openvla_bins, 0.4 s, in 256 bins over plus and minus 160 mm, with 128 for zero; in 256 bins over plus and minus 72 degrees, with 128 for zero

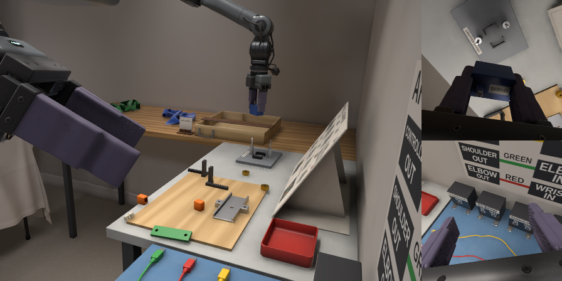R -74 4 279, 82 53 24, 15 20 -97, 94. L 174 -126 1253, -3 96 28, 43 26 -86, 49. Base. Camera 1263, 3 -96 -28

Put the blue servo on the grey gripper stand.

128 128 128 128 128 128 255 142 153 141 127 156 136 106 128 128 128
